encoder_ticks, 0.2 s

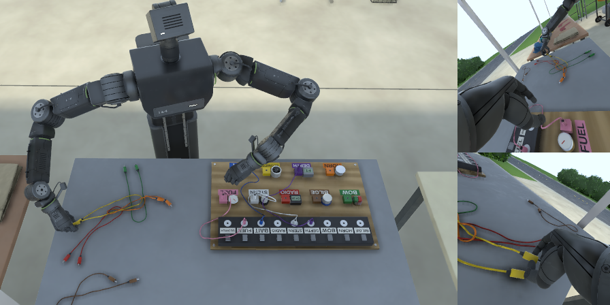R joints -42 57 23 89 107 -46 -44, 318 -480 29, -6 31 -95, 98 20 0, 3, tips 15 27 90, 15 49 91, 5 37 57, -8 34 51, -18 33 46. L joints 54 64 -69 120 103 -51 -31, 388 126 191, -15 -19 -97, -25 96 -15, 15, tips 13 -20 105, 13 -59 105, 6 -37 62, -8 -34 56, -17 -33 50. Torso joints 812. Base. Camera 1162 -169 1436, -57 21 -79, 31 95 3
1572,2699,2305,3056,3271,1524,1544,3,15,27,90,15,49,91,5,37,57,-8,34,51,-18,33,46,2666,2776,1263,3414,3220,1473,1698,15,13,-20,105,13,-59,105,6,-37,62,-8,-34,56,-17,-33,50,812,0,0,2048

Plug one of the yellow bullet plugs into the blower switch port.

1461,2676,2462,3233,3254,1500,1613,0,16,31,89,16,45,90,5,37,56,-8,34,50,-18,34,44,2667,2776,1263,3414,3220,1473,1698,15,13,-20,105,13,-59,105,6,-37,62,-8,-34,55,-17,-33,50,812,0,0,2048
